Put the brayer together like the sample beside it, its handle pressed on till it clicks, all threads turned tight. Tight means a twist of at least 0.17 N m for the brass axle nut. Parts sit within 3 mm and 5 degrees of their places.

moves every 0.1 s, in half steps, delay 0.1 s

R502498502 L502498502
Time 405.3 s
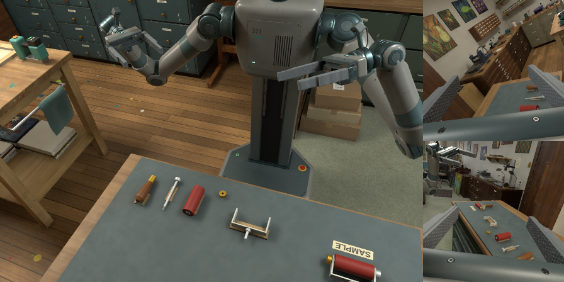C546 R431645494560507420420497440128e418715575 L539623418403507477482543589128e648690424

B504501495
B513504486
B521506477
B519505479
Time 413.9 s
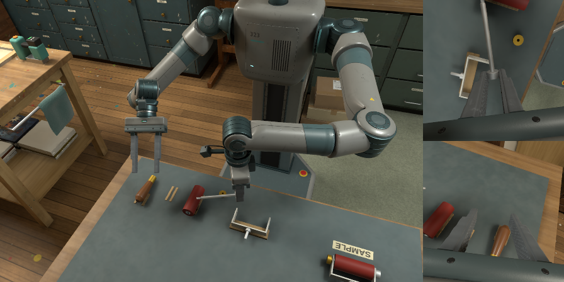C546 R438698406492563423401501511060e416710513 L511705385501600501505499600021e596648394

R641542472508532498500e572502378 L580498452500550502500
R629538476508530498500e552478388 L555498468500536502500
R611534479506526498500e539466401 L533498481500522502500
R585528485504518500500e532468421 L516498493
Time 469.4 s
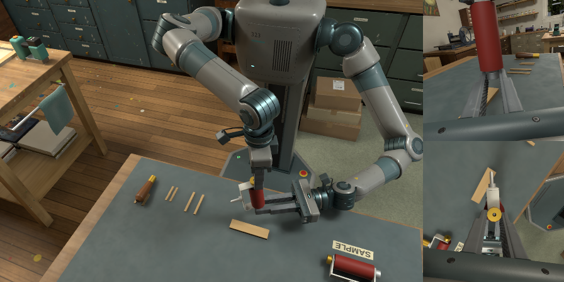C546 R518679380503600502500498600024e467602449 L517709380400501491491499600021e652714438

hold
R496496502
R502496502498500502500
R510496502498498502500
R516496502498496502500
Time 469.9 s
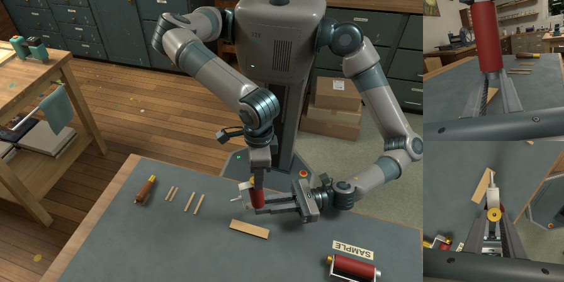C546 R518679380503600501501498600024e467602449 L517709380400501490490500600021e652714438

R520496503498498502510
R518496503498498500508
hold
hold
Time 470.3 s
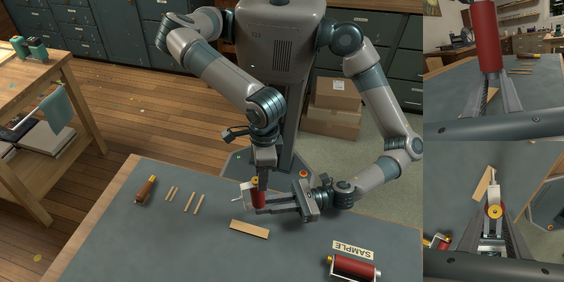C546 R521679380502600501499499600033e470602449 L517709380401500489489499599021e652714438

R498498504
R494496504500488498500
R490492504500476498500
R486492504498464500500
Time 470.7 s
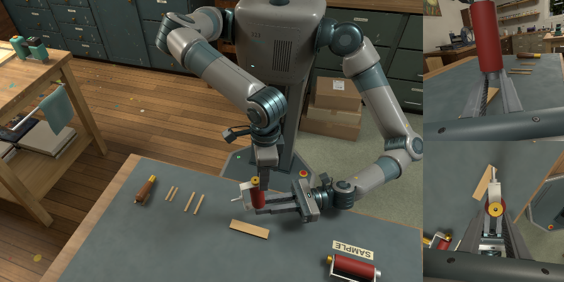C546 R521679380502600501498499600032e470602449 L517709380401501489489499599021e652714438

R486494504498462500500
R490496506498472500500
hold
R496496504500494500500
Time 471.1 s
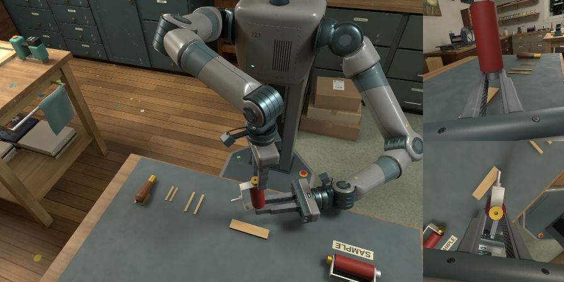C546 R520678380502600501480500598032e467603449 L517709380401501489489500599021e652714438

hold
hold
hold
R494498504500500496500
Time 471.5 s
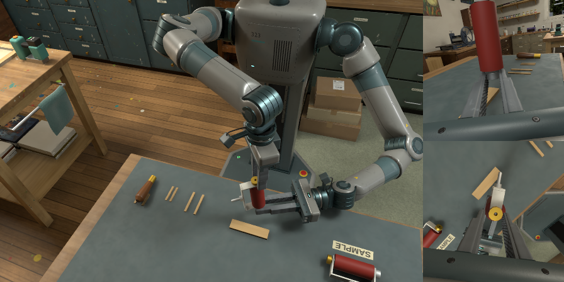C546 R519678380502600501477500597032e467603449 L517709380401501489489499599021e652714438

R490498504500500492500
R484498504500500488500
R484498504500500486500
hold
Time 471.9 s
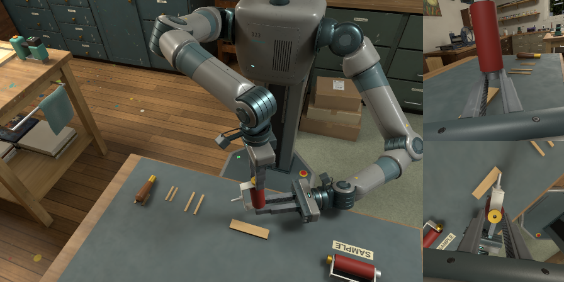C546 R518678380506600501477501597032e465604449 L517709380401501489489499599021e652714438

R494498504
hold
hold
R498498504500500498482
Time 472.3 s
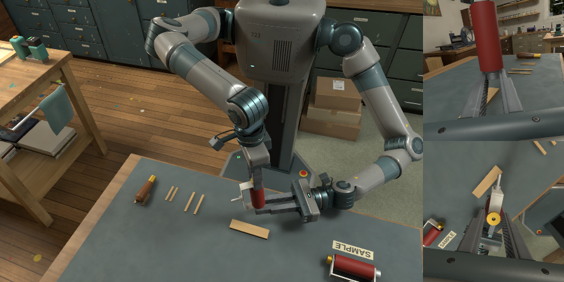C546 R517678380510600501477501597032e461605450 L517709380401501489489499599021e652714438

hold
hold
hold
R500496504500500502500
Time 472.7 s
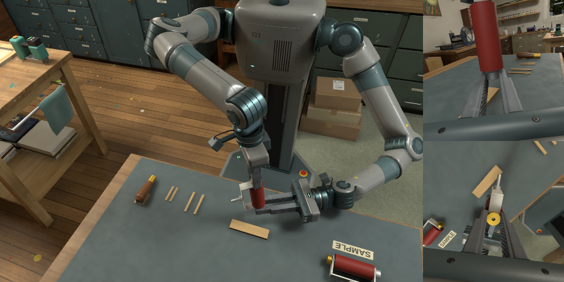C546 R517678380510599501477501597023e461605450 L517709380401501489489499599021e652714438

R506496504498500506500
R510496504498500512500
R516496504498500516500
R518496505500502516500
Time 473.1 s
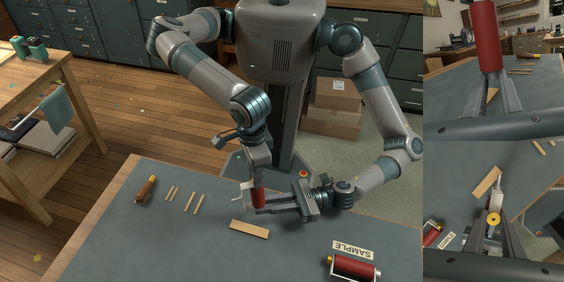C546 R518678380505600501477501597023e464603449 L517709380401500489489500599021e652715439

R514496504500514512500
R508498504500530506500
R502498502500542502500
R498498502500544500500
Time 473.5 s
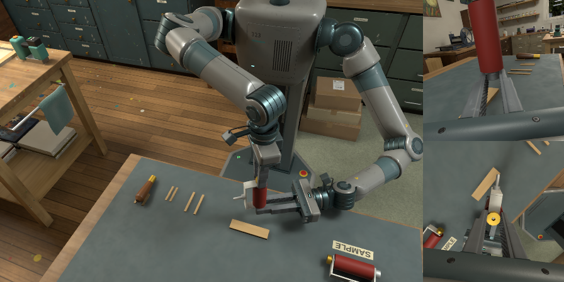C546 R520678381500600501485499599023e469602449 L517709380401500490490499599021e652715438

R500498502500534500500
hold
R500498504498510498500
hold
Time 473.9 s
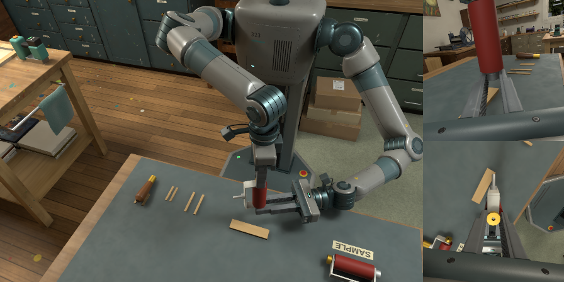C546 R520678380500600501502499600023e470601449 L517709380400500490490499600021e652714438

hold
hold
hold
R500498502498518500500
